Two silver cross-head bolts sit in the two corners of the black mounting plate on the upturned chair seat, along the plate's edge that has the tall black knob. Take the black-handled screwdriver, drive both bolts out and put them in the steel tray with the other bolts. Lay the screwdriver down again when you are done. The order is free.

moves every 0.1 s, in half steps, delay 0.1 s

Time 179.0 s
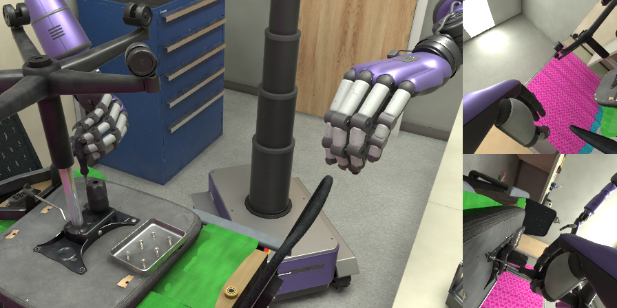C531 R401674539482521404597490479026t525555717i536606719m507609719r478604712l452607691e338549647 L553620451466583456573553544030t526446718i537390719m507390719r478389713l452385691e657552602

R484502499501466502500
R484502499500466500500
R484502499500466500500
R486502498501466502500
R487502497501468502500
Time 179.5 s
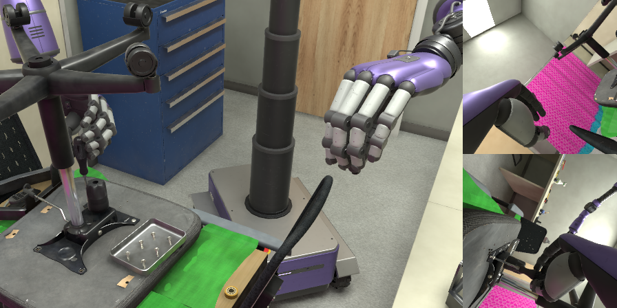C531 R400674539516520403598489514026t526555717i536606719m507609719r478604712l452607691e339545639 L553620451466583456573553544030t526446718i537390719m507390719r478389713l452385691e657552602

R492504497501482502500
R497504499501496502500
hold
hold
hold
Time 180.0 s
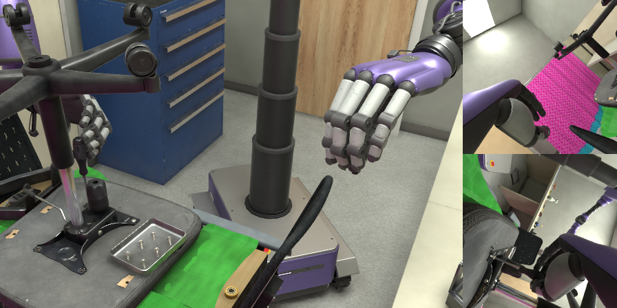C531 R400674539528521406596490526026t526555717i536606719m507609719r478604712l452607691e339546638 L553620451466583456573553544030t526446718i537390719m507390719r478389713l452385691e656552602

R497492504
R499482503500502500500
R506482503500514500500
R513490503500530500500
R517496507498538501500
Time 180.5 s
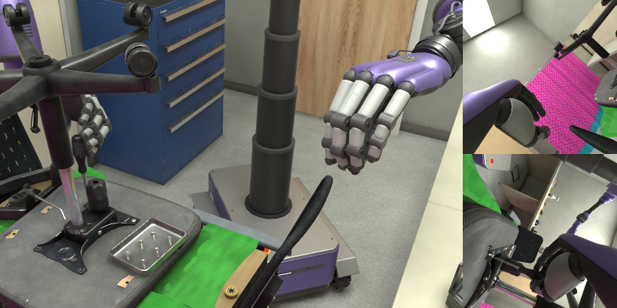C531 R400672538520522404598490518026t526555717i537606719m507609719r478604712l452607691e339541636 L553620451466583456573552544030t526446718i537390719m507390719r478389713l452385691e656552602

R515498508498538501500
R513498507499536498500
R513496504499534498500
R514498506500534500500
R515496503499536498500
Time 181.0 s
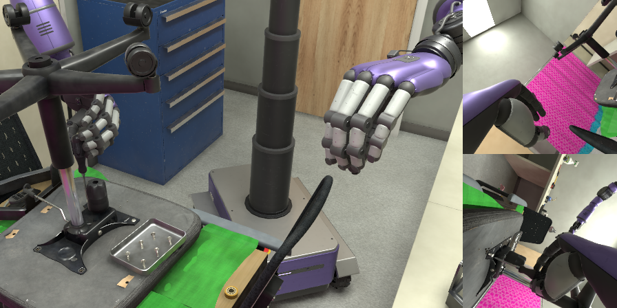C531 R401672538484521404598491482026t526555717i537606719m507609719r478604712l452607691e338547644 L553620451466583456573552544030t526446718i537390719m507390719r478389713l452385691e656552602

R514496502501534497500
R513496500501534497500
R513496500499534498500
R515496499499534498500
R512496498499534498500
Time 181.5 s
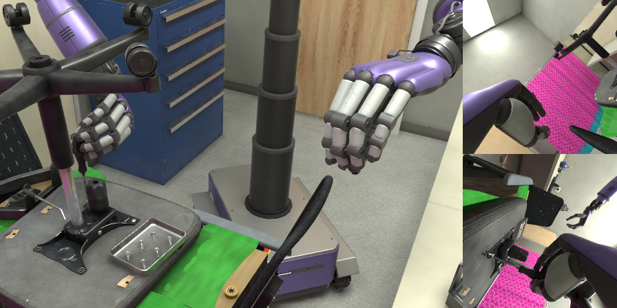C531 R402672539451521416585492448026t526555717i537606719m507609719r478603712l452607691e342565660 L553620451466583456573552544030t526446718i537390719m507390719r478389713l452385691e656552602

R513494495498534496500
R513498495498534496500
R512498494499534498500
R510498493499534498500
R510496493499534498500
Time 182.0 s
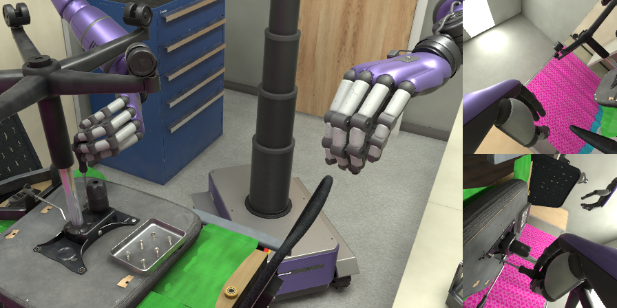C531 R402672538424521438562491422026t526555717i537606719m507609719r478603712l452607691e356591673 L553620451466583456573553544030t526446718i537390719m507390719r478389713l452385691e657552602

R510496493499534498500
R509496491499534498500
R508498489499534498500
R507500492499532498500e593586467
R506502495499520498500e565556469
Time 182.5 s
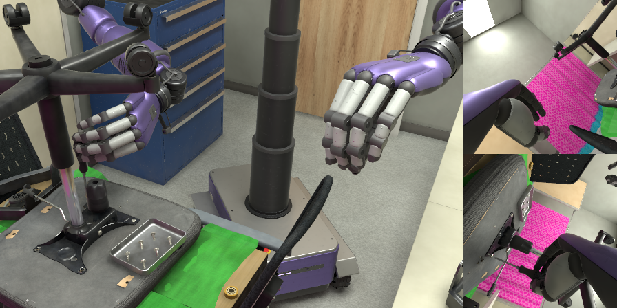C531 R403672537408521467532491406026t526555717i537606719m507609719r478603712l452607691e379615674 L553620451466583456573553544030t526446718i537390719m507390719r478389713l452385691e657552602

R503504501e531526477
Re511510483
hold
hold
hold
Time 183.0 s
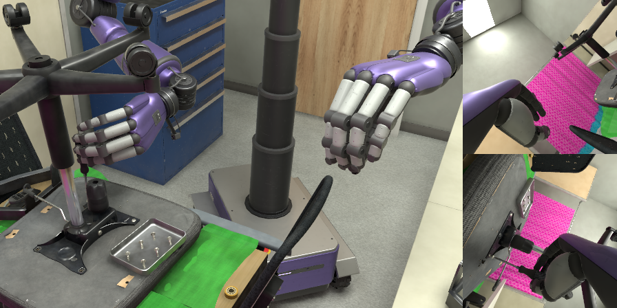C531 R403673537406521472526490404026t526555717i537606719m507609719r478603712l452607691e381617673 L553620451466583456573553544030t526446718i537390719m507390719r478389713l452385691e656552602

R498504501
R499508503
hold
hold
hold
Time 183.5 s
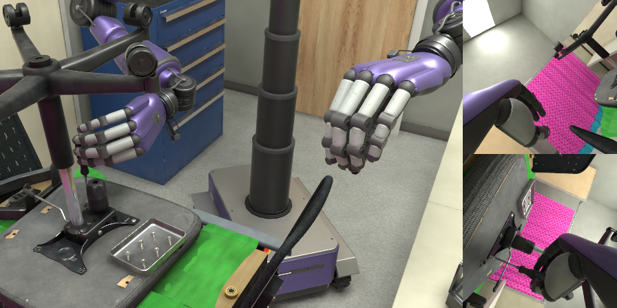C531 R404674537406521472526490404026t526555717i537606719m507609719r478604712l452607691e381617673 L553620451466583456573553544030t526446718i537390719m507390719r478389713l452385691e657552602

hold
R497502506500484500500
R493504513500470500500
R490504516500462500500
R488504515500460500500
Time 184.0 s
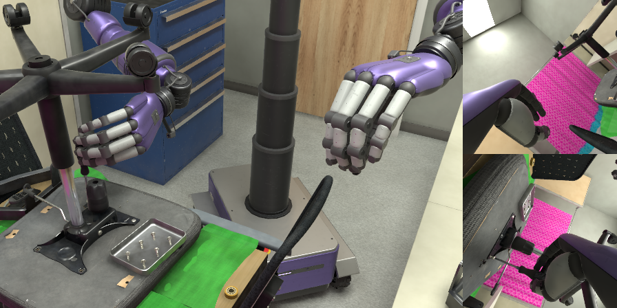C531 R403674537411521459540491409026t526555717i536606719m507609719r478604712l452607691e369607675 L553620451466583456573553544030t526446718i537390719m507390719r478389713l452385691e656552602

R489504514500460500500e425414476
R489504513500462500500e433416467
R486504512500464500500e441420461
R484504513500464500500e448422457
R486504512500464500500e457424452
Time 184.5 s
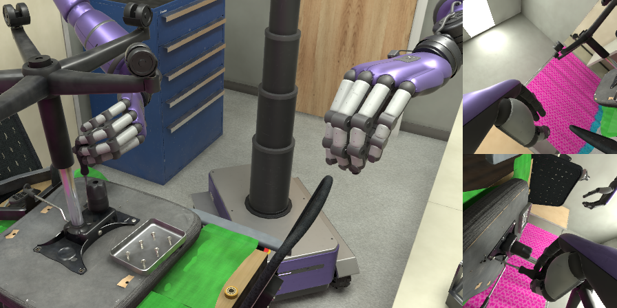C531 R403674538432522430570490429026t525555717i536606719m507609719r478604712l452607691e348579669 L553620451466583456573552544030t526446718i537390719m507390719r478389713l452385691e656552602

R485504510501464502500e465428446
R484504508501466502500e472434442
R484504508501466502500
R483504506501466502500
R482504505501466502500
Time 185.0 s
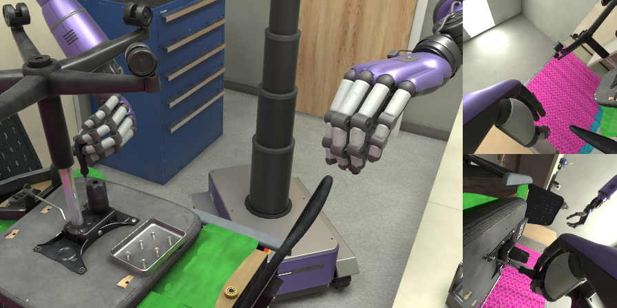C531 R402674539462521410591490459026t525555717i536606719m507609719r478604712l452607691e339556653 L553620451466583456573553544030t526446718i537390719m507390719r478389713l452385691e656552602

R482504505501466502500
R483504502501466502500
R483504502501466502500
R482504500501466502500
R484502499500466500500
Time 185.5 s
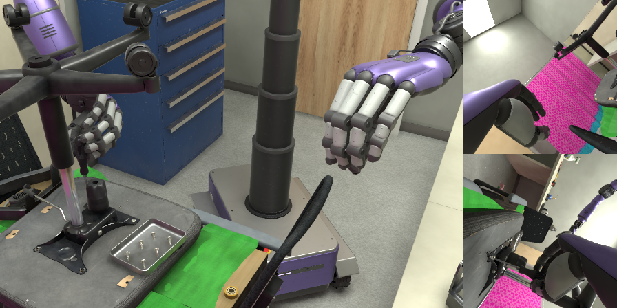C531 R401674539495521402599490493026t525555717i536606719m507609719r478604712l452607691e338545641 L553620451466583456573553544030t526446718i537390719m507390719r478389713l452385691e657552602

R484504499500466500500
R485504497499466503500
R486504498499468503500
R490504498501480502500
hold
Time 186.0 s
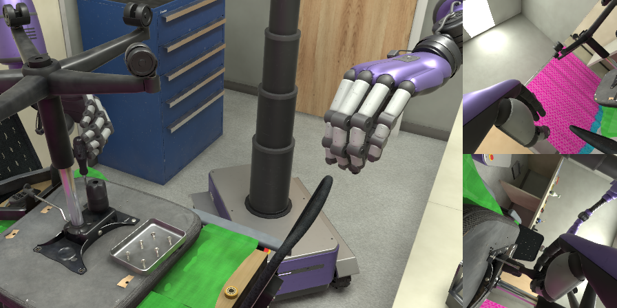C531 R400674539527521406596490526026t525555717i536606719m507609719r478604712l452607691e339546637 L553620451466583456573553544030t526446718i537390719m507390719r478389713l452385691e657552602

hold
hold
R497492504
R497484504500504500500
R505484502500516500500
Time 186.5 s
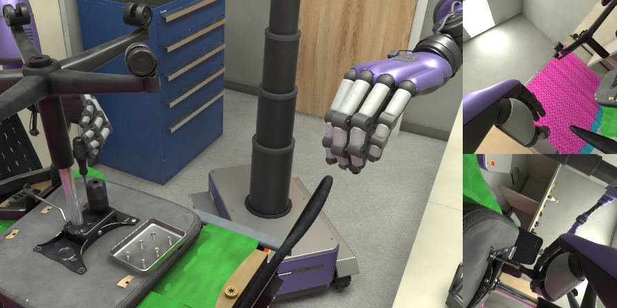C531 R399673539527522406596490525026t526555717i536606719m507609719r478604712l452607691e339543636 L553620451466583456573553544030t526446718i537390719m507390719r478389713l452385691e656552602

R515490503498530501500t503528491i499480493m500496499r501497499
R517494507498536501500
R514496509500538500500
R513498507499536498500
R513496504499534498500
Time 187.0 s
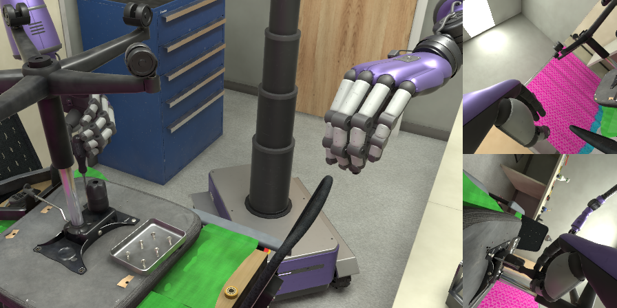C531 R400672538497522402599491495026t526555717i537606719m507609719r478604712l452607691e338542638 L553620451466583456573553544030t526446718i537390719m507390719r478389713l452385691e656552602

R513496504499534498500
R513496504500534500500
R513498504500536500500
R513496500499534498500
R515496499498534496500
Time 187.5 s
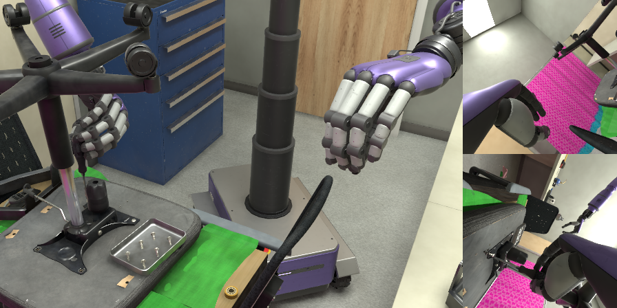C531 R401672539463521410592492461026t526555717i537606719m507609719r478604712l452607691e339555651 L553620451466583456573552544030t526446718i537390719m507390719r478389713l452385691e656552602

R514496497499534498500
R512498498501534497500
R512494496498534496500
R511496494499534498500
R511498494499534498500
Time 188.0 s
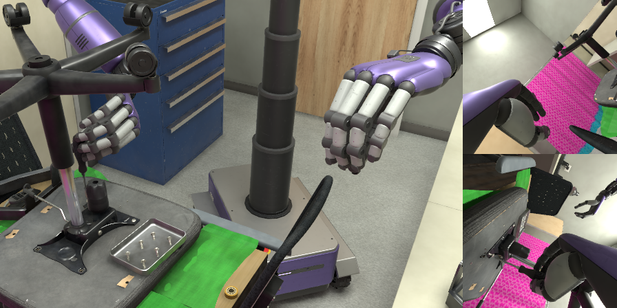C531 R402672538434521428572491432026t526555717i537606719m507609719r478603712l452607691e348579666 L553620451466583456573553544030t526446718i537390719m507390719r478389713l452385691e656552602

R510496493499534498500
R510496493499534498500
R512496492499534498500
R510498493499536498500
R507498492499536498500
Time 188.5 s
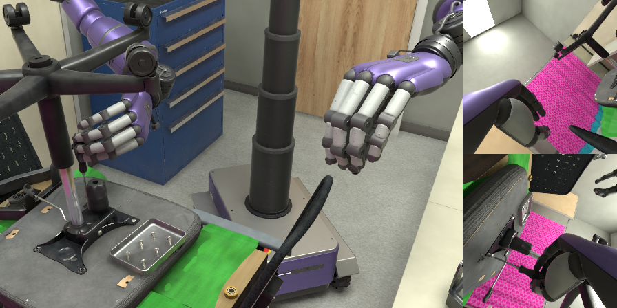C531 R403672538414522455544491411026t526555717i537606719m507609719r478603712l452607691e368605672 L553620451466583456573553544030t526446718i537390719m507390719r478389713l452385691e657552602

R507500492499532498500
R504502495500520500500
R502504499
hold
hold
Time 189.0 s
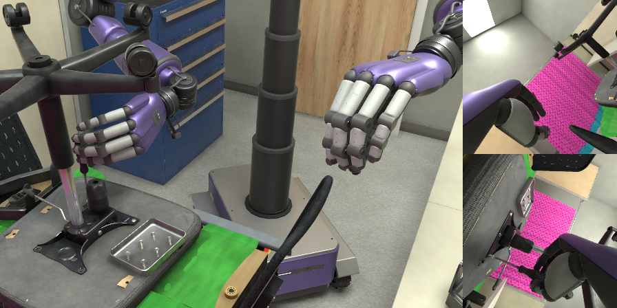C531 R403673537406522474525491404026t526555717i537606719m507609719r478603712l452607691e380617671 L553620451466583456573553544030t526446718i537390719m507390719r478389713l452385691e656552602

R499498503
hold
hold
R502498504
R502500504
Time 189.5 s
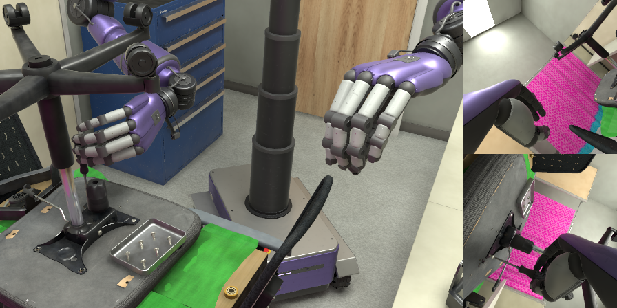C531 R403673537406522472526491404026t526555717i537606719m507609719r478603712l452607691e380616671 L553620451466583456573553544030t526446718i537390719m507390719r478389713l452385691e656552602

R501502502
R499506503
R499504503
hold
hold
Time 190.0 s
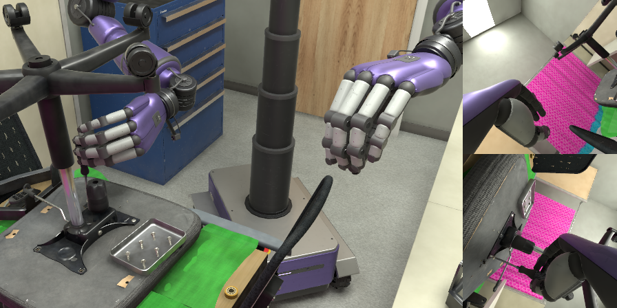C531 R404674537406521472526491404026t526555717i537606719m507609719r478604712l452607691e380617671 L553620451466583456573553544030t526446718i537390719m507390719r478389713l452385691e656552602

hold
R497502506499484498500
R495504512497468499500e436444493
R490504516498460501500
R488504515500460500500
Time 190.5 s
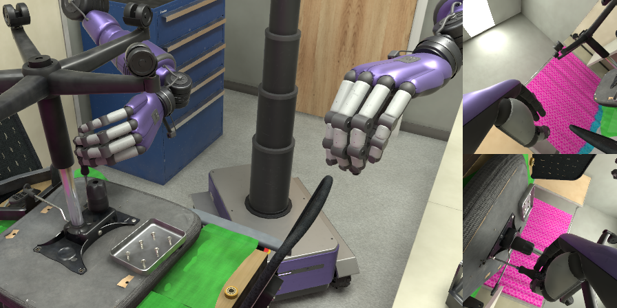C531 R404674537411521459540490409026t526555717i537606719m507609719r478604712l452607691e368605672 L553620451466583456573553544030t526446718i537390719m507390719r478389713l452385691e656552602

R489504513502462499500
R489502513500464500500
R487504514500464500500
R486504512500464500500
R485504510500464500500
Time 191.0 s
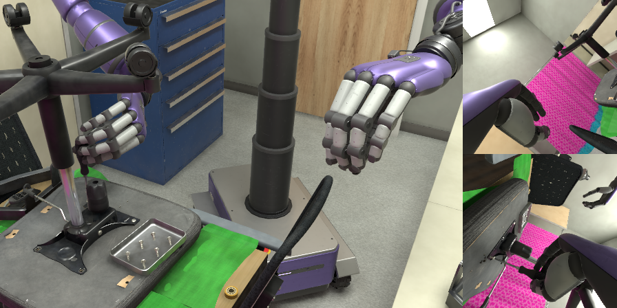C531 R403674538432522430570490429026t525555717i536606719m507609719r478604712l452607691e348578667 L553620451466583456573552544030t526446718i537390719m507390719r478389713l452385691e656552602

R485504510501464502500e465426441
R484504508501466502500
R483504506501466502500
R483504506501466502500
R483504506501466502500
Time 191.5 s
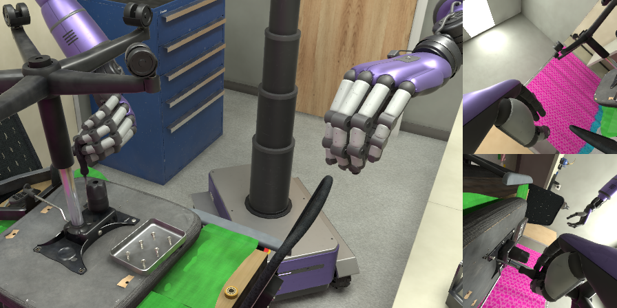C531 R402674539461521410590490459026t525555717i536606719m507609719r478604712l452607691e339556652 L553620451466583456573553544030t526446718i537390719m507390719r478389713l452385691e656552602

R482504505501466502500
R483504502500466500500
R482504500501466502500
R482504500501466502500
R484504499501466502500
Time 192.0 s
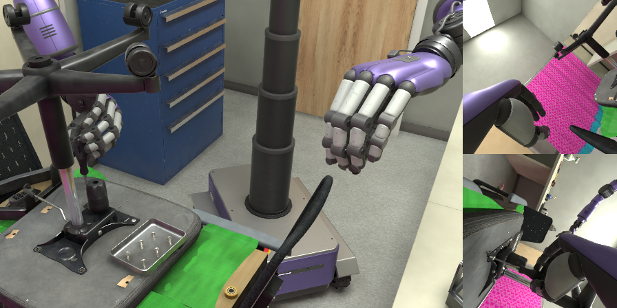C531 R401674539495521402599490493026t526555717i536606719m507609719r478604712l452607691e338545640 L553620451466583456573553544030t526446718i537390719m507390719r478389713l452385691e656552602

R486504498501466502500
R485502497501466502500
R486504498501468502500
R488504499501480502500
hold
